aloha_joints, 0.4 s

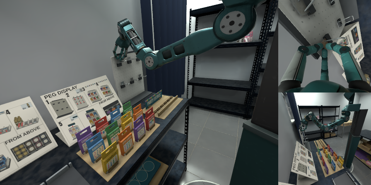R joints -28 64 78 -32 -88 -128, 689 257 372, 44 26 -86, -81 53 -26, 9, tips 0 -14 153, 11 6 152, -11 6 152. Torso joints 673. Base. Camera -236 462 462, 88 -31 -37, -37 -92 -11
[-0.481, 1.116, 1.369, -0.554, -1.538, -2.228, 0.06, 0.000, -0.014, 0.153, 0.011, 0.006, 0.152, -0.011, 0.006, 0.152, 0.673, 0.000, 0.000, 0.000]

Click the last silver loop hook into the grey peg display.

[-0.480, 1.090, 1.351, -0.553, -1.515, -2.213, 0.07, 0.000, -0.013, 0.153, 0.011, 0.007, 0.153, -0.012, 0.007, 0.153, 0.673, 0.000, 0.000, 0.000]
